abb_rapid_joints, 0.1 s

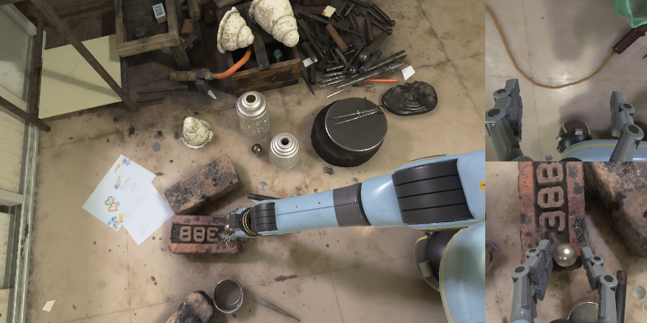R joints 54 9 25 5 -21 8, 653 -367 91, 50 -12 -86, -23 -97 0, 40. L joints 43 0 98 0 -115 0, 555 241 345, -3 0 -100, 0 -100 0, 104. Torso joints 8. Camera 548 -239 931, 4 -35 -94, -98 18 -11
T_ROB_R: MoveAbsJ [53.5,8.8,25.4,5.1,-21.0,7.5], vmax, fine, tool0;
T_ROB_R: g_MoveTo 39.8;
T_ROB_L: MoveAbsJ [43.2,-0.1,97.9,-0.3,-115.0,-0.1], vmax, fine, tool0;
T_ROB_L: g_MoveTo 104.0;
Set_torso [7.7];

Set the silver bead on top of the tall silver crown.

T_ROB_R: MoveAbsJ [53.6,8.8,25.2,5.0,-20.9,7.6], vmax, fine, tool0;
T_ROB_R: g_MoveTo 22.5;
